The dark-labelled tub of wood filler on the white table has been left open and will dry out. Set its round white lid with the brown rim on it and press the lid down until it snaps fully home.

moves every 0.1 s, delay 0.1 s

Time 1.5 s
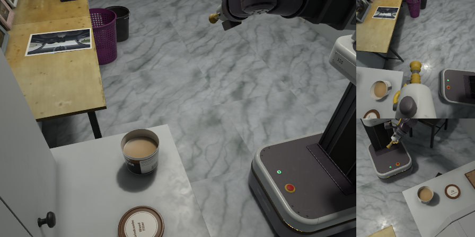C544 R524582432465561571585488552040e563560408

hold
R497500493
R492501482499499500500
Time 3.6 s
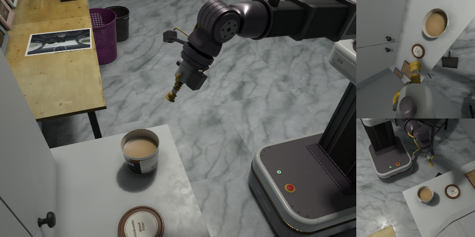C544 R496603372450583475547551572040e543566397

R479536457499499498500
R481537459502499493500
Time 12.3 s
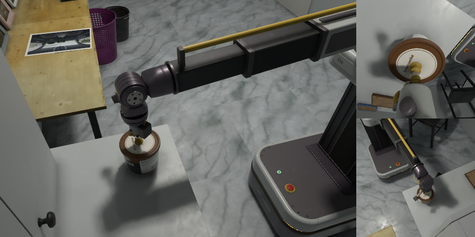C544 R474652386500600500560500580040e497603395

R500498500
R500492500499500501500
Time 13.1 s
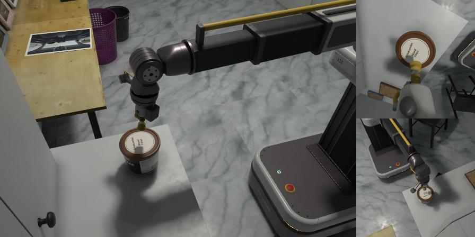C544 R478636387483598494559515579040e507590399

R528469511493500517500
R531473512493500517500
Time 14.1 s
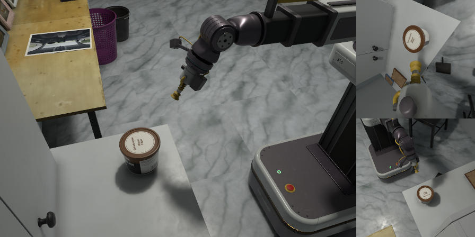C544 R499619396448583480546548575040e548581415

R501500501
hold
hold
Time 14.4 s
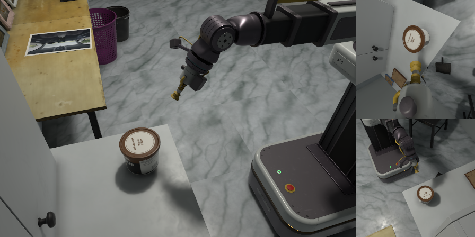C544 R499619396448583480547548575040e548581415

hold
hold
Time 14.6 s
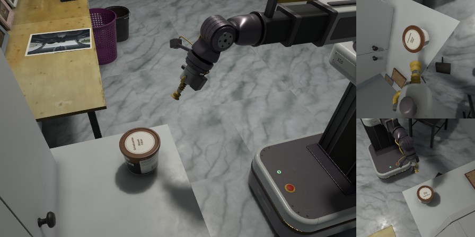C544 R499619396448583480547548575040e548581415

hold
hold
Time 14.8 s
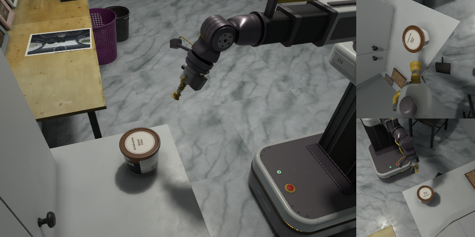C544 R499619396448583480547548575040e548581415

hold
hold
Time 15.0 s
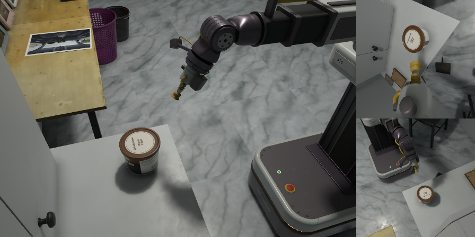C544 R499619396448583480547548575040e548581415

hold
hold
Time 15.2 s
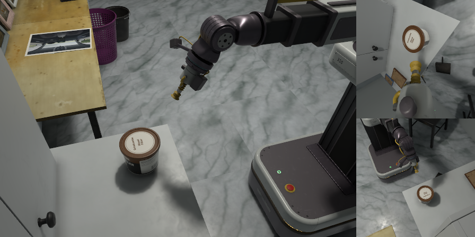C544 R499619396448583480547548575040e548581415

done
